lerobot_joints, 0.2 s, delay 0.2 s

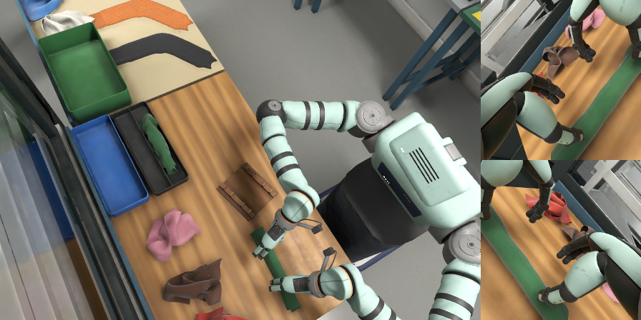R joints 106 56 -65 111 86 -91 100, 607 -47 862, 7 10 -99, 98 19 9, 54, tips 13 6 105, 18 72 106, 3 73 105. L joints 101 58 -59 109 87 -84 81, 617 58 861, 5 -11 -99, -93 36 -8, 54, tips 13 -6 104, 18 -73 106, 4 -73 105. Torso joints 72. Base. Camera 855 40 1938, -27 -31 -91, -86 49 8
{"right_j1.pos": 106.3, "right_j2.pos": 56.2, "right_j3.pos": -65.3, "right_j4.pos": 111.4, "right_j5.pos": 86.0, "right_j6.pos": -91.2, "right_j7.pos": 99.8, "right_grip.pos": 67, "right_thumb_x.pos": 12.8, "right_thumb_y.pos": 5.8, "right_thumb_z.pos": 104.9, "right_index_x.pos": 17.7, "right_index_y.pos": 72.4, "right_index_z.pos": 105.5, "right_middle_x.pos": 3.4, "right_middle_y.pos": 72.7, "right_middle_z.pos": 105.4, "left_j1.pos": 100.5, "left_j2.pos": 57.7, "left_j3.pos": -58.8, "left_j4.pos": 108.7, "left_j5.pos": 87.3, "left_j6.pos": -84.3, "left_j7.pos": 81.0, "left_grip.pos": 67, "left_thumb_x.pos": 12.9, "left_thumb_y.pos": -6.0, "left_thumb_z.pos": 104.5, "left_index_x.pos": 17.6, "left_index_y.pos": -72.7, "left_index_z.pos": 105.6, "left_middle_x.pos": 3.7, "left_middle_y.pos": -72.8, "left_middle_z.pos": 105.4, "t1.pos": 72.4, "forward.pos": 0.0, "left.pos": 0.0, "turn_left.pos": 0.0}

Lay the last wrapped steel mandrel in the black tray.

{"right_j1.pos": 105.5, "right_j2.pos": 55.9, "right_j3.pos": -65.8, "right_j4.pos": 111.9, "right_j5.pos": 85.4, "right_j6.pos": -91.2, "right_j7.pos": 100.4, "right_grip.pos": 68, "right_thumb_x.pos": 12.8, "right_thumb_y.pos": 5.3, "right_thumb_z.pos": 104.9, "right_index_x.pos": 17.8, "right_index_y.pos": 73.1, "right_index_z.pos": 105.8, "right_middle_x.pos": 3.3, "right_middle_y.pos": 72.5, "right_middle_z.pos": 105.4, "left_j1.pos": 99.5, "left_j2.pos": 57.7, "left_j3.pos": -59.2, "left_j4.pos": 109.5, "left_j5.pos": 86.0, "left_j6.pos": -83.9, "left_j7.pos": 81.7, "left_grip.pos": 67, "left_thumb_x.pos": 12.9, "left_thumb_y.pos": -6.0, "left_thumb_z.pos": 103.7, "left_index_x.pos": 17.6, "left_index_y.pos": -73.0, "left_index_z.pos": 105.6, "left_middle_x.pos": 3.7, "left_middle_y.pos": -73.1, "left_middle_z.pos": 105.4, "t1.pos": 72.4, "forward.pos": 0.0, "left.pos": 0.2, "turn_left.pos": 0.0}
